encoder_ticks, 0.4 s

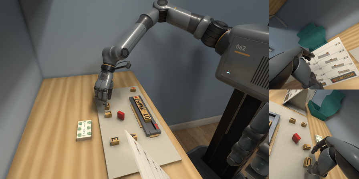R joints 93 88 -113 102 124 -27 -32, 585 -346 62, 0 0 -100, 76 65 0, 22, tips 17 20 124, 26 73 125, 6 44 74, -13 40 66. L joints 60 71 -27 121 71 -97 55, 558 210 340, 0 0 -100, -100 0 0, 96, tips 17 13 122, 29 -106 123, 6 -107 125, -18 -107 121. Torso joints 594. Base. Camera 794 233 509, -45 -72 -53, -86 51 4
3102,3047,767,3206,3456,1735,1689,22,17,20,124,26,73,125,6,44,74,-13,40,66,2733,2855,1741,3430,2852,945,2676,96,17,13,122,29,-106,123,6,-107,125,-18,-107,121,594,0,0,2048

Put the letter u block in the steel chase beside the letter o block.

3079,3039,794,3178,3493,1713,1632,22,17,20,124,25,74,125,6,44,74,-13,40,67,2734,2854,1740,3429,2852,945,2676,96,17,13,122,29,-106,123,6,-107,125,-18,-107,121,594,0,0,2048
